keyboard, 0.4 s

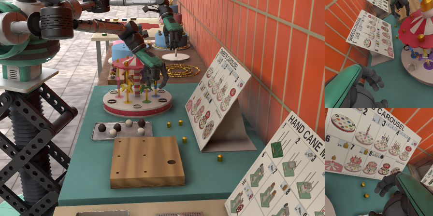R -31 446 1389, -1 100 0, 90 1 -44, 39, tips 15 20 124, 24 73 125, 6 74 125, -10 40 66, -22 39 60. L 36 390 1795, 0 100 0, -48 0 88, 25, tips 15 -27 124, 24 -67 125, 6 -67 125, -10 -40 66, -21 -39 60. Base. Camera 573, 0 37 93, 100 1 0

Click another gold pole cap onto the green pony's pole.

R> d44 f68 s44 e11
